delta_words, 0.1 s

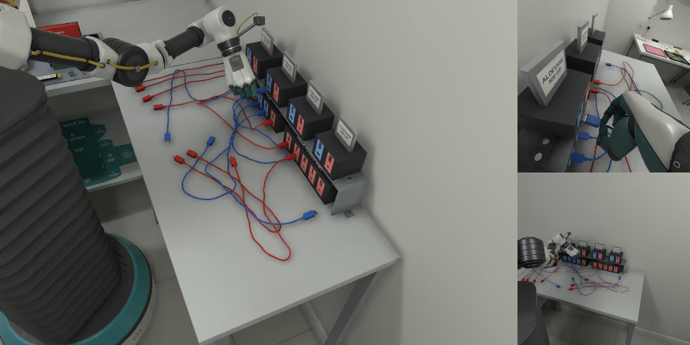R 28 718 943, 33 94 12, 22 5 -97, 0, tips 17 37 107, 19 52 109, 6 45 63, -11 43 56, -22 42 51. Base. Camera 825, 4 75 66, 100 -6 0

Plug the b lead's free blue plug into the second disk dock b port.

R right 3 away 2 open 1t502505498i502494497m500500500r500500500l500500500 B500500500
